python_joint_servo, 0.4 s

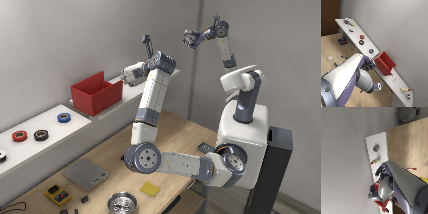R joints 40 79 29 105 -102 101 -21, 439 -540 713, 97 24 5, 15 -43 -89, 17, tips 17 24 106, 17 68 107, 6 43 73, -10 40 65, -21 39 59. L joints 111 33 -50 101 81 -93 134, 501 39 763, 28 -87 -40, -82 -44 37, 52, tips 15 -14 124, 21 -80 126, 4 -81 125, -12 -81 122, -28 -83 109. Torso joints 825. Base. Camera 94 1124 1327, 22 -82 -54, -96 -29 5
right.servo_j([0.691, 1.370, 0.499, 1.826, -1.782, 1.757, -0.363])
right.gripper.move(0.017)
right.move_thumb(0.017, 0.024, 0.106)
right.move_index(0.017, 0.068, 0.107)
right.move_middle(0.006, 0.043, 0.073)
right.move_ring(-0.010, 0.040, 0.065)
right.move_little(-0.021, 0.039, 0.059)
left.servo_j([1.945, 0.568, -0.876, 1.770, 1.414, -1.626, 2.333])
left.gripper.move(0.052)
left.move_thumb(0.015, -0.014, 0.124)
left.move_index(0.021, -0.080, 0.126)
left.move_middle(0.004, -0.081, 0.125)
left.move_ring(-0.012, -0.081, 0.122)
left.move_little(-0.028, -0.083, 0.109)
torso.move(0.825)
base.move(0.000, 0.000, 0.000)

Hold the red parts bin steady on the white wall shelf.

right.servo_j([0.697, 1.355, 0.287, 1.852, -1.802, 1.625, 0.181])
right.gripper.move(0.020)
right.move_thumb(0.017, 0.023, 0.106)
right.move_index(0.017, 0.071, 0.107)
right.move_middle(0.006, 0.043, 0.075)
right.move_ring(-0.010, 0.040, 0.066)
right.move_little(-0.021, 0.039, 0.060)
left.servo_j([1.928, 0.496, -0.965, 1.705, 1.306, -1.627, 2.370])
left.move_thumb(0.015, -0.013, 0.124)
